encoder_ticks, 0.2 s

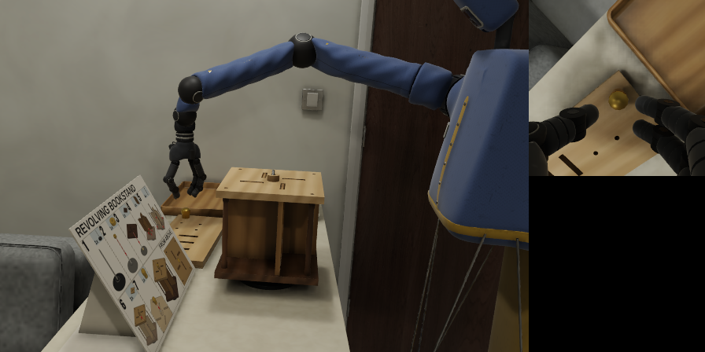R joints 106 16 -127 67 -66 26 -89, 969 -162 117, 0 -1 -100, -64 -76 0, 40, tips 0 -32 176, 15 30 178, -15 30 178. Torso joints 654. Base. Camera 460 1403 581, 14 -96 -24, -99 -16 4
3258,2235,604,2813,1298,2345,1040,40,0,-32,176,15,30,178,-15,30,178,654,0,0,2048

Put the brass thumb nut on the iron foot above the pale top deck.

3224,2240,625,2806,1299,2310,1037,40,0,-32,176,15,30,178,-15,30,178,654,0,0,2048
